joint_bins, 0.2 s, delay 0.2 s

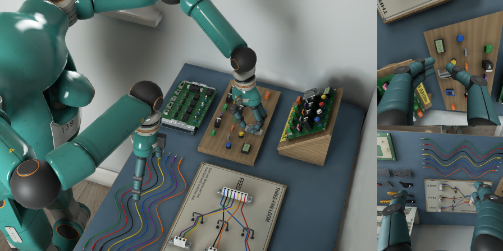R joints 93 66 -66 113 103 -95 -22, 401 -179 261, 0 0 -100, 0 100 0, 126, tips 0 -75 146, 12 74 147, -12 74 147. L joints 92 53 -97 73 98 -60 17, 595 243 92, 18 -3 -98, -92 35 -18, 21, tips 0 20 145, 12 -18 147, -12 -18 147. Torso joints 487. Base. Camera 691 -1154 1357, -14 72 -68, 97 24 5

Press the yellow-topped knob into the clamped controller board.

128 128 128 128 128 128 128 255 128 128 128 128 128 128 128 128 128 133 127 122 123 140 120 136 42 128 128 128 128 128 128 128 128 128 128 128 128 128
